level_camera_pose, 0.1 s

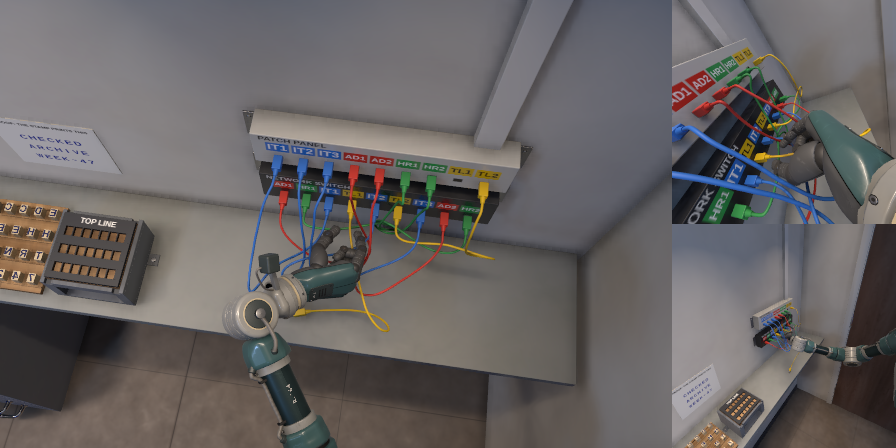R 19 1010 394, 22 38 90, 97 1 -25, 11, tips 15 28 124, 15 65 126, 6 43 74, -10 40 68, -22 39 60. Base. Camera 2076, 0 93 38, 100 0 0
R505752349522538590597501475011t500500500i500500500m500500500r500500500l500500500 B500500500

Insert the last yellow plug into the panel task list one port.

R503752336522538590597501475010i500499499r500500499
